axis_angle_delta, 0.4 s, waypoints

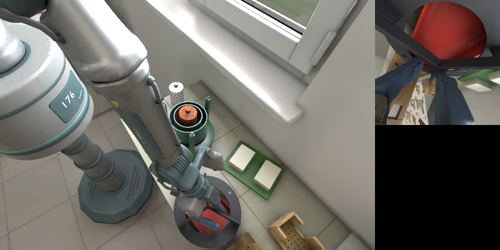R 641 -264 906, 52 -22 -82, 39 92 0, 32. Camera 568 -368 1510, -6 55 -83, 100 9 -2

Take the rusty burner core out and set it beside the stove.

position: -0.6 1.8 6.5; rotation: 0.06 0.04 1.00 1.1; gripper: 7.2
